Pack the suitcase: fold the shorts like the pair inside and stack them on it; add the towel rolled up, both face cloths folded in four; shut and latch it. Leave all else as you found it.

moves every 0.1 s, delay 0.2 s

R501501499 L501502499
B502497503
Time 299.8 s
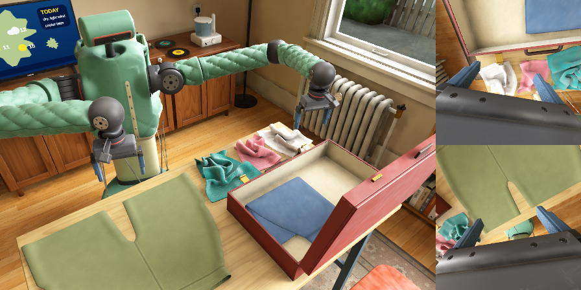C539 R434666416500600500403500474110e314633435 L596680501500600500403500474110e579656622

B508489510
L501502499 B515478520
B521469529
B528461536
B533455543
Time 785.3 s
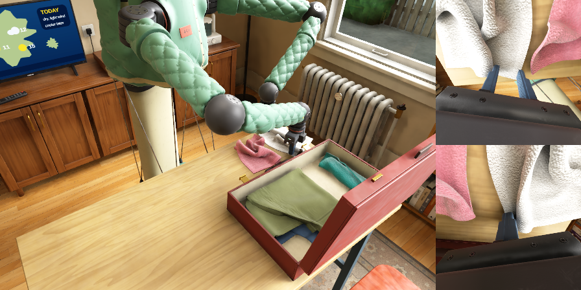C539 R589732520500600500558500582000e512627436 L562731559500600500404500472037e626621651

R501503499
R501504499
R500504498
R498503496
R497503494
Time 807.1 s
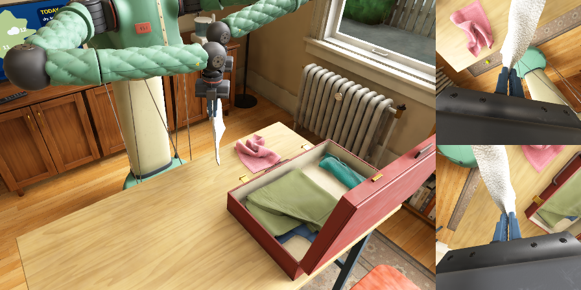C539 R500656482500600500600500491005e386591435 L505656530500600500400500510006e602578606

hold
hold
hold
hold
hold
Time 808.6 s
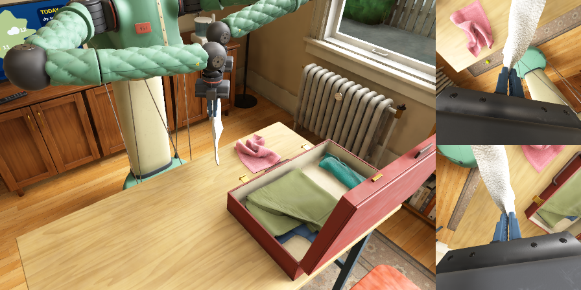C539 R500656482500600500600500491005e386591435 L505656530500600500400500510006e602578606

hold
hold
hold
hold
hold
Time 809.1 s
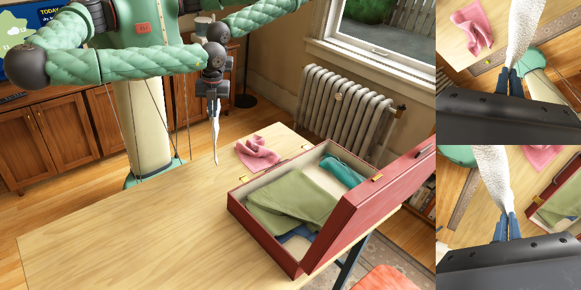C539 R500656482500600500600500491005e386591435 L505656530500600500400500510006e602578606

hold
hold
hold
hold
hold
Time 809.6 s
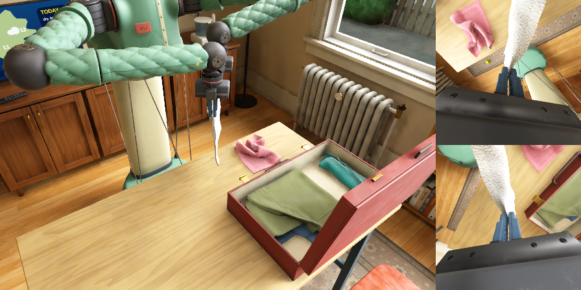C539 R500656482500600500600500491005e386591435 L505656530500600500400500510006e602578606

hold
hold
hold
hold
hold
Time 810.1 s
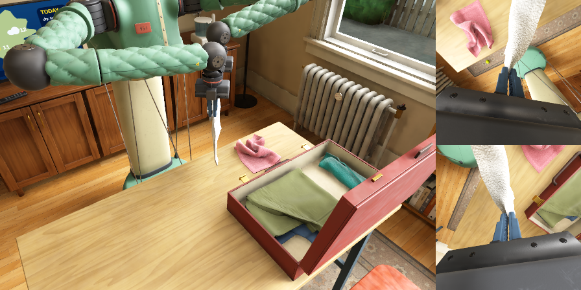C539 R500656482500600500600500491005e386591435 L505656530500600500400500510006e602578606

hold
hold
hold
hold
R499502498
R495502496500502500500 L499501496500502500500
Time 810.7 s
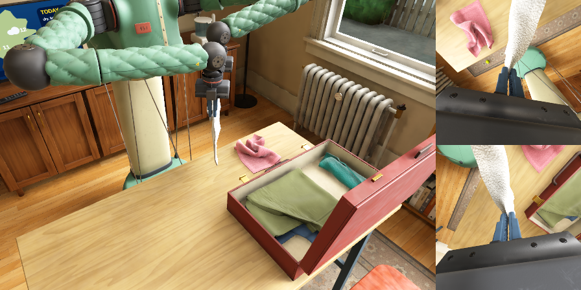C539 R500656482500600500600500491005e386591435 L505656530500600500400500510006e602578606

R489502494500505500500 L496502492500505500500
R481502491500508500500 L493502488500507500500
R475502488500509500500 L492502486500509500500
R473503488501510500500 L491503485500510500500
R473504488501510500500e466496501 L491504484500510500500
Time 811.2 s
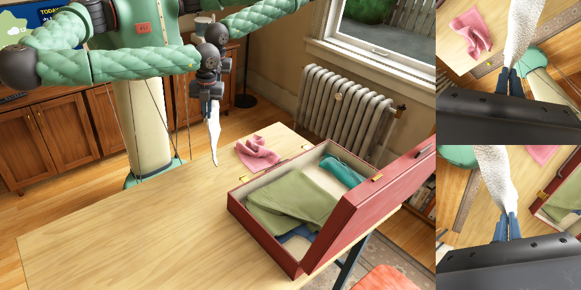C539 R493656478500600499598500481005e377592434 L503656526500600500402500520006e600579600

R475504489500510500500 L491504484500510500500
R475504489500510501500 L491504484500510500500
R475505489500510501500 L491504483500510500495
R474505490500511500500 L490504483500510500500e491495480
R475505490500511500500 L490505483500510500500e492496481
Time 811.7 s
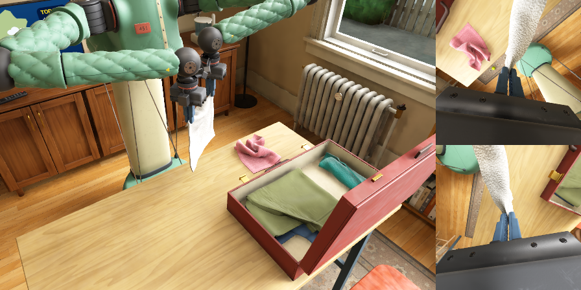C539 R478657473500600500593500462005e360593435 L497658518500600500408500538004e597580590

R475505490500510501500 L490505483500511500500e491497481
R475505490500509501500 L489505483500510501500
R474505490500510500500 L488505482500510501500
R474505490500510500500 L487506482500510500500
R472507490500509501500e462499510 L485507481499510500500
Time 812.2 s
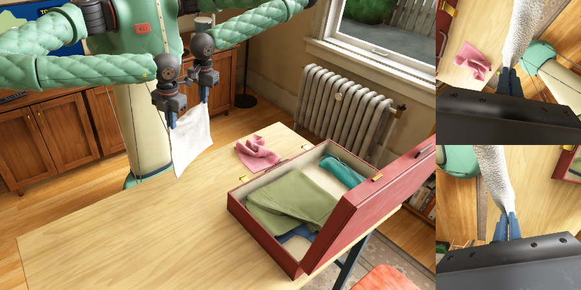C539 R463660468500600500583500445005e343595438 L490659509500600500417500555004e591581579

R470508490500509501500e461499512 L484508479499509500500
R470508491500509500500e459501514 L484508479500509500500
R470509491500510500500 L483510479500510500500
R473509491500509500500 L484509480500510500500
R475511492500509501500 L487511480500510501500
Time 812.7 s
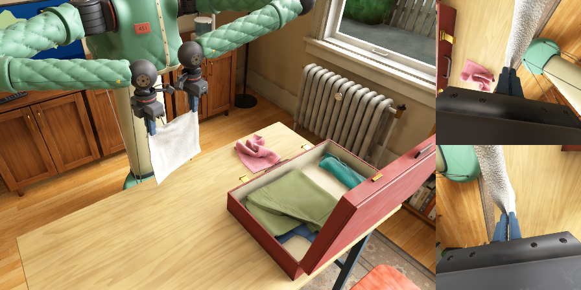C539 R446663463500600500572500431005e325596444 L480663498500600500428500569004e583583565

R479511492500509501500 L490511481499509501500
R485512493500509501500 L493512483499509500500e488500484
R489513494500509500500 L497514484500509500500e488500485
R494517492500506500500 L500517485500506500500
R499521489500503500500 L503520484500504500500
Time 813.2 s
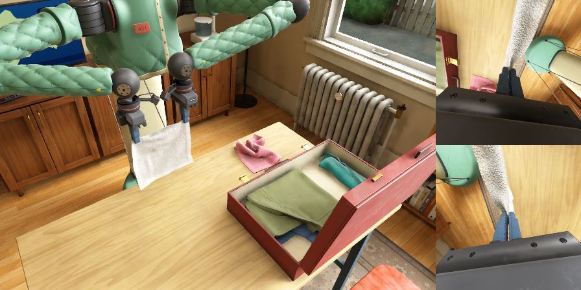C539 R434669459500600500559500420005e313599450 L474669488500600500441500581004e577587556

R504524486500502500500 L507523483
R507525484500502500500e500502500 L509526482500502500500
R510523483 L510525483
R511521484500501500500 L511522484
R512520484 L513519483499501500500e497504496
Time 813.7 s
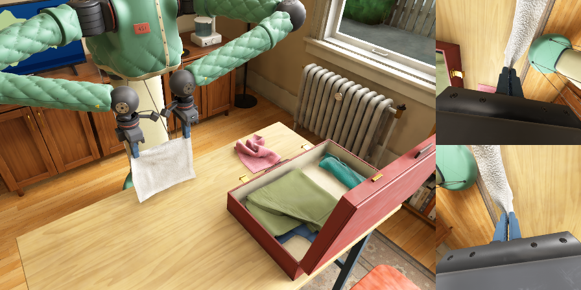C539 R436681451500600500556500417005e316602448 L477681479500600501444500583004e574595552

R513519482 L514519481e497504496
R514518481 L514519481e496507495
R514520480 L514520481e495508494
R514519480 L514518481
R514518481 L514518481
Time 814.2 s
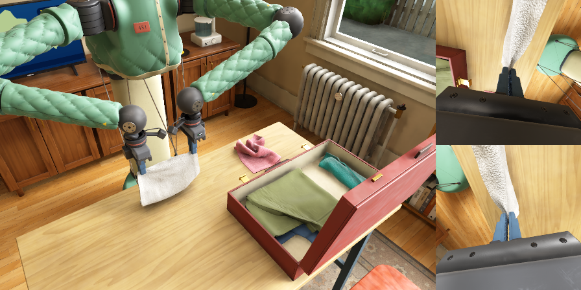C539 R442691441500600501555500417005e324605445 L484691469500600500445500583004e573601550

R514516481 L514517481
R514518481 L514518481
R514518481 L514518481e494505494
R514517480 L514518481e493505493
R515517480 L514517480e493505493
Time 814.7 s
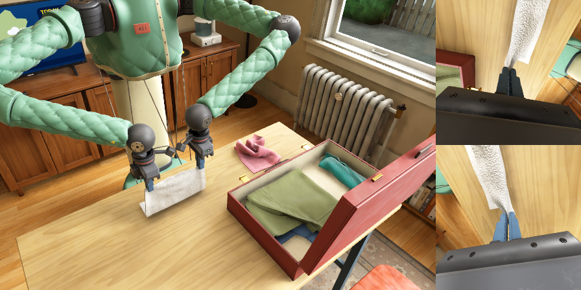C539 R449700431500600501555500417005e332609441 L491700458500600500445500583004e570607547

R514517480 L515517480
R514516481 L515516480
R515515480e512500497 L514515480
R516516480 L515516480
R514514481 L515515480
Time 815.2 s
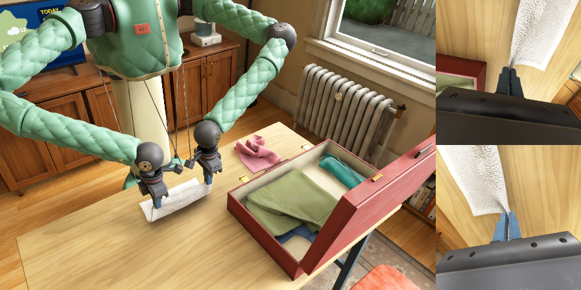C539 R457709420500600501555500417005e342613439 L498708447500600500445500583004e566613544

R512512484 L512513484
R509509488 L508509488
R505505494 L504505494
hold
L502501500
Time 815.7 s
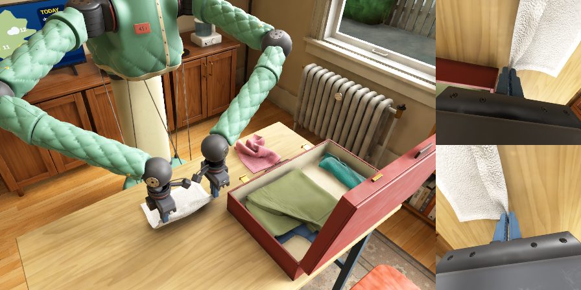C539 R462714412500600501555500417005e349615438 L503714440500600500445500583004e562618541

hold
hold
hold
hold
hold
hold
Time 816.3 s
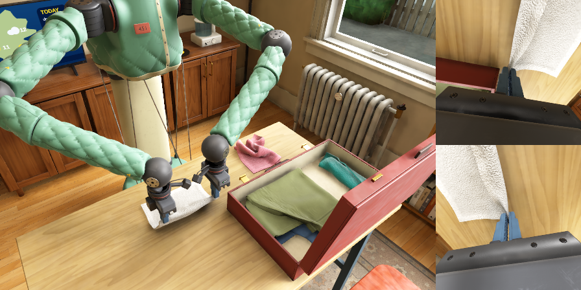C539 R462714412500600500555500417005e349615438 L503714440500600500445500583004e563618542

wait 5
R499500503500500501500 L498500503501501501500
R496499508501500501500 L495499508
R493498513502501501500 L493499513502501501500e504491502
R491498516502501502500 L491499516503501502500
R490499517502500502500 L489499516503501502500
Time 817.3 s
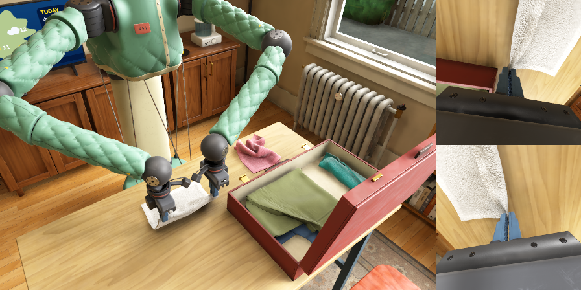C539 R460713415499600501555501417005e347615438 L501713442499600501445499584004e564617542

R489501517502500502500 L490501516503500502500
R489503517503501503500e486495503 L490503517503500503500
R489504518504500503500e487495503 L490504518504501503500
R490505517505500503500e488499503 L490506517505501503500
R489508517505501504500e488501503 L490508517505501504500
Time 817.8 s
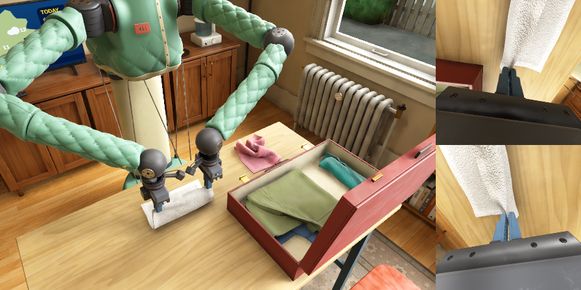C539 R454712424496600506554507416005e342614439 L495712452496600506446493584004e566617545

R489509516505501504500e488501503 L490509516505501504500
R490509516505500503500e489500503 L490509516505501503500
R490511516505500503500e490502503 L491511515505500503500
R490513516505501504500e493501502 L491512515506500504500
R491514515506501504500e494503502 L491514514506501505500
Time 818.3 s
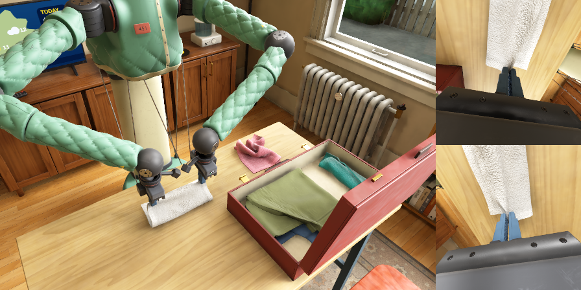C539 R447716434490598515553518417005e340616440 L489716461491598515448483583004e567621546

R492515514506500504500 L492516513506501504500
R493517512505500504500 L494518511506500504500
R495517509505500504500 L495517509505500504500
R497515506505500503500 L497515506504500504500e497507499
R499512503504500503500 L498512503504500503500
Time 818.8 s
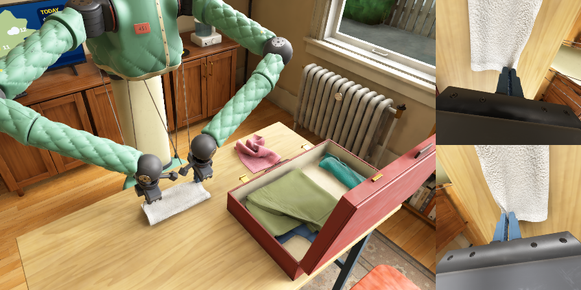C539 R442724442483596524551529419005e341620440 L485724468484595525450470581004e565630547

R500507501 L499507502
hold
hold
R501501500
hold
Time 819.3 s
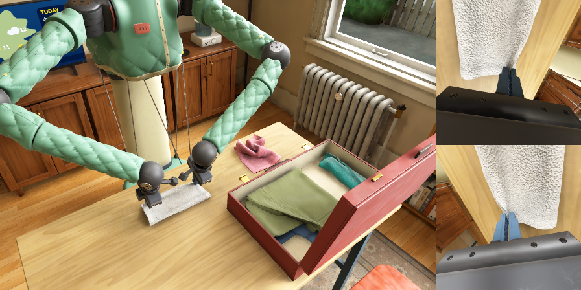C539 R441728443480594529550535420005e342621440 L483727470481594529451465580004e564631547

hold
R503504498 L503505498
R504507497500501500500 L504507496
R504508496 L505508496500500500500
R504507496 L504508497
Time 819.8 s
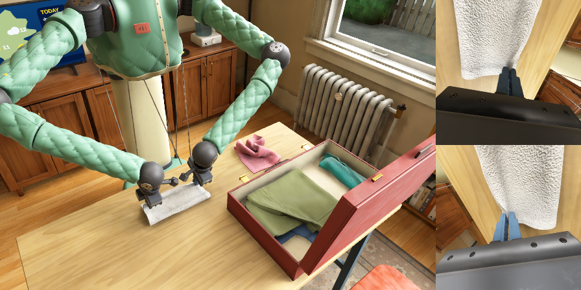C539 R442729442481594529549535420005e343622440 L484729469481594529450465580004e564632546

R503505498 L503506498
hold
hold
hold
R500503500500500499507 L502503500500500500510
R500503500499499499525 L502503500500500500526
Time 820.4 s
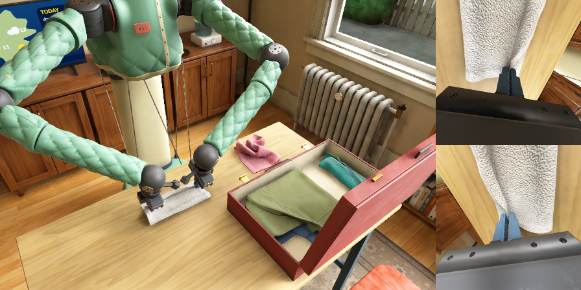C539 R443730442481594529549534420005e344623440 L485730468481594529450466580004e563633546

R499503500 L501503501
hold
R501502500
R501502500500500500506 L502503500500500500507
R501501500 L502502500499500499500
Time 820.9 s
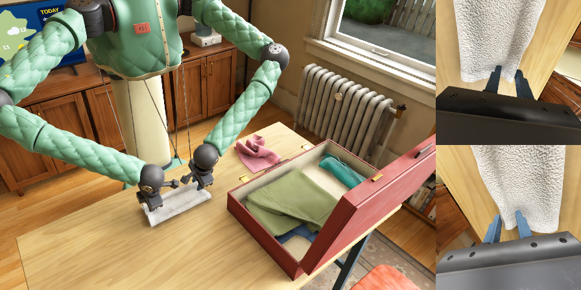C539 R442730442482594528550533420030e344623440 L485730468481594528450466580030e564633546

R501500500499500499500 L502501500498500499500
R501495499496500497500 L502495499496500497500
R502488499493500496504 L502489499493500495504
R502480499490500494500 L501480499490500494500
R502475498488500492500e470481506 L502475499488500492500e510466501
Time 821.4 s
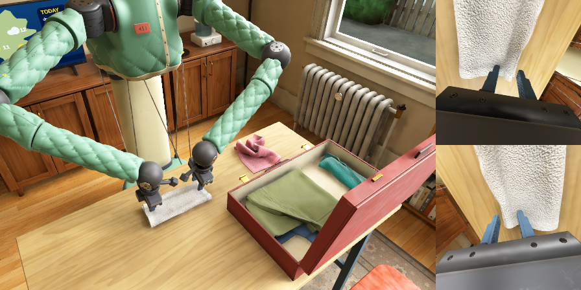C539 R442727442486596522551526418040e340621441 L485727468486597522449474582041e566629547

R502472497487500491500e470480507 L503472497488500492500e508462499
R503474497489500492500 L503474496489500493500e506469500
R503486498494500496500 L503486497494500496500e504482501
R503497498
R502502498 L502503499500500500500
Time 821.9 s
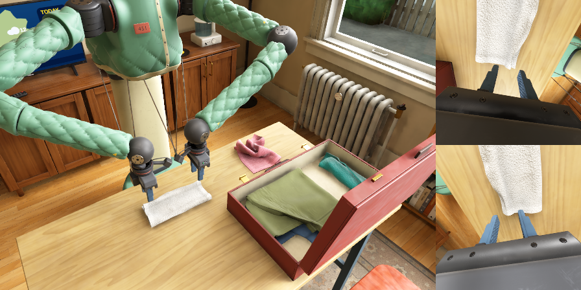C539 R443714441499600503553503416040e330614443 L486714467498600503447497585041e570615548

hold
hold
hold
hold
R501501500 L501501501
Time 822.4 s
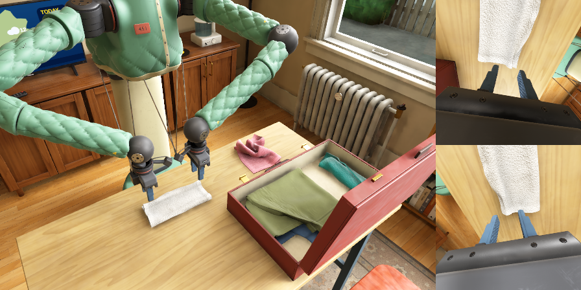C539 R443714440498600503553503416040e330614443 L486714467498600503447497585041e570615548

R501501500
hold
hold
R499500498 L500501499500497500500
R496498496 L500500498500493500500
R492496494499499499500 L500499496500488500500
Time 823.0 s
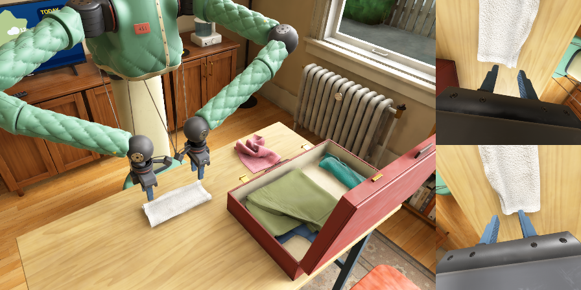C539 R443714441498600503553503416040e329614443 L486714467498600503447497584041e570615548

R489494492 L499500495500485499503
R489493491499499500500 L498500495499483499500
R489494491500499500500 L498500494499483500500e497495496
R490494492500498500500 L499501493500483500500
R490494492 L498501493500484500505
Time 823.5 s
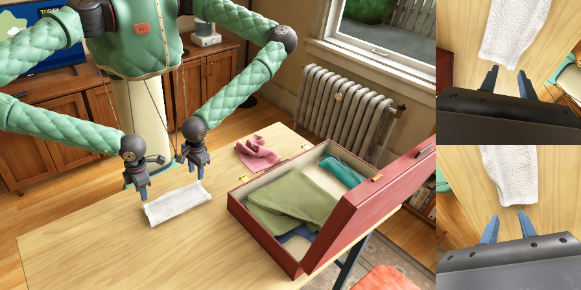C539 R437710437499600501555501416040e322612446 L484713465499600501427498568041e569616547

R490493492499499500500 L497501493499483499500
R490493492499499500500 L497501493499483499500
R490493493499498500500 L496501493500484500500
R491493493 L495501493500484500500
R491493493500499500500 L495501492499483500500e492497492
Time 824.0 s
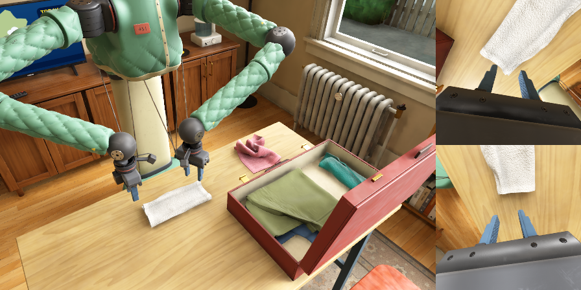C539 R431706433500600500557500418040e316610448 L482713462500600501409499542046e566617545

R491493492500498500500 L495502492500483500503
R492493492500498500500 L494503492500483500500
R492493493500498500500 L492504492500483500500
R492492494 L492504491500484500500
R492493494500499500500 L491504490500484500500
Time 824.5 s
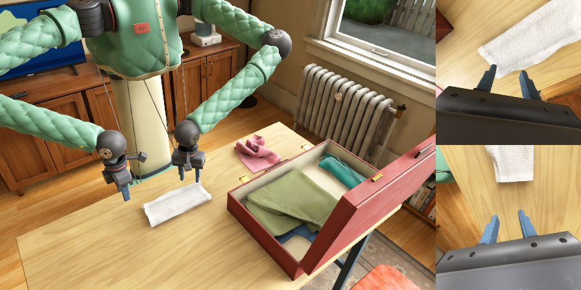C539 R425701429500600500560500420040e310608451 L478713457500600500401500511049e562619541

R492493494500498500500 L490505490500484500500e488501490
R493493494500498501500 L490505490500483500500e487499489
R493492494500498501500 L491506490500483500500
R493492494500498500500 L491507490499484500500
R493492494500498500500 L490511491499484500500
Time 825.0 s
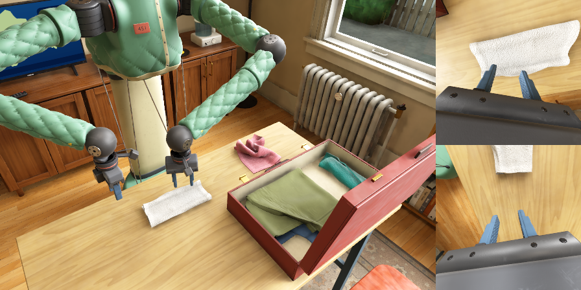C539 R420697426500600500562500422040e306606454 L473715452500600501402500479049e556622537

R493491494500498500500 L491515491500484500500
R495493495500497500500 L493522492500486500500
R497497497 L496526495500490500500e489511495
R499499498500499501500 L500525498500494501500e493508497
R501500499 L501519499
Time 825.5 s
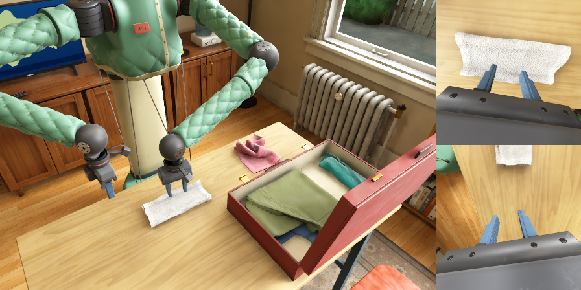C539 R416692423501600500566499425040e302605456 L467723448500600500412500452049e549630534

L501511500
hold
hold
hold
L501503499
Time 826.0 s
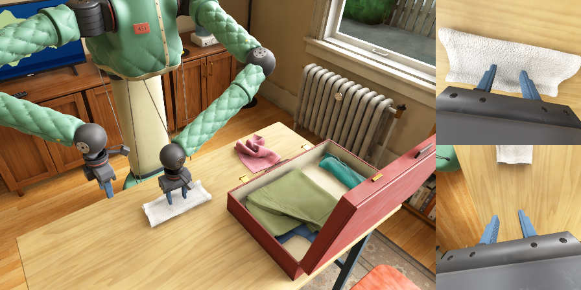C539 R416691423500600500566500425040e302605456 L467729448499600500414500449049e548632534

L501505499
L501506500
L501506500
L501505500
L501505500
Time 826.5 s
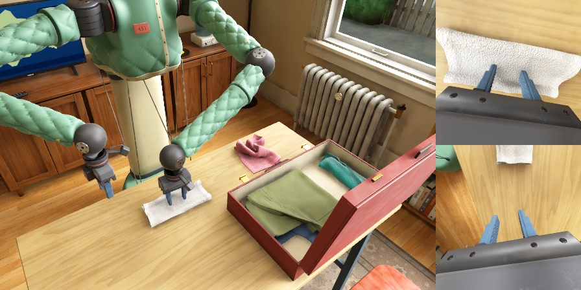C539 R416691423500600500566500425040e302605456 L467730448499600500414500450049e548633534

L502505499
L502505499
L501505500
L501506500500500500493
hold
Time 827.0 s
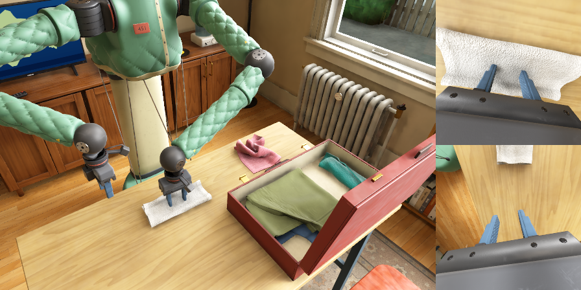C539 R416691423500600500566500425040e302605456 L467732448499600500414500450048e547634534

L502504500500500500493
L502505500
L501505500500500500492
hold
L502505500500500500493
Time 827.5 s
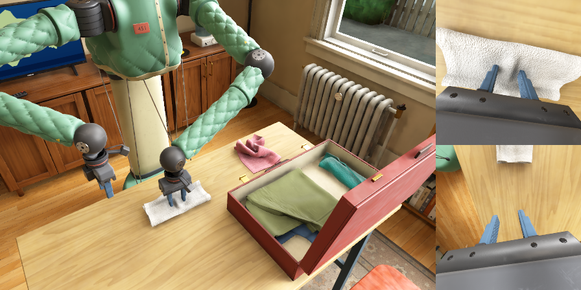C539 R416691423500600500566500425040e302605456 L467732447500600500414500450034e547634534

hold
L502506500500500500492
hold
L501505500501500500492
hold
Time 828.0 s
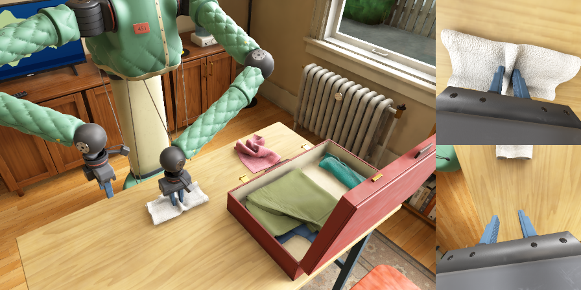C539 R416691423500600500566500425040e302605456 L467732447500600500414499450020e547635534

L501505500500500500493
L502505501500500500493
L502505501500500500495
L502506500500500500495
hold
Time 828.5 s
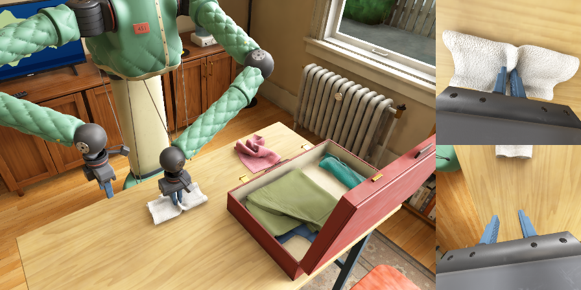C539 R416691423500600500566500425040e302605456 L467732447500600500414500450009e547635534

L501505501
hold
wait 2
L502499501
L502492501
L502484500
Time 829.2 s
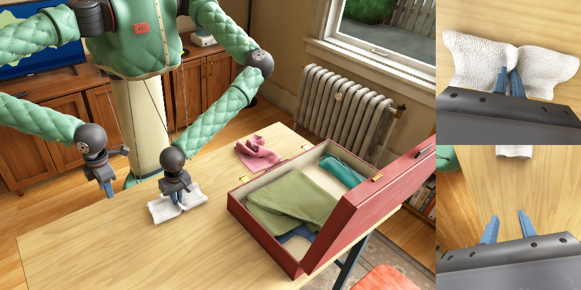C539 R416691423500600500566500425040e302605456 L467732447500600500414500449009e548634534

L502476499
L502473500501500500500e504478497
L502473500
L502474500
L502474500
